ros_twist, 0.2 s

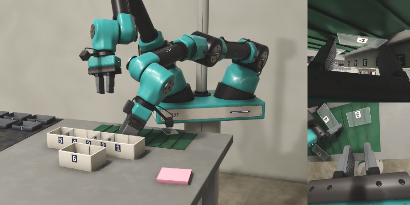R 535 -474 135, 35 -3 -94, -46 -87 -15, 22. L 661 -422 23, -2 -53 -85, 100 -8 3, 79. Camera 1993 -559 445, -96 16 -24, 17 99 0

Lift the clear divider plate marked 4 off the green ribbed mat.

right_twist: {linear: {x: 0.000, y: 0.000, z: 0.000}, angular: {x: 0.00, y: 0.00, z: 0.00}}
right_gripper: {position: 0.022}
left_twist: {linear: {x: 0.000, y: -0.001, z: 0.000}, angular: {x: 0.00, y: 0.00, z: 0.00}}
left_gripper: {position: 0.064}
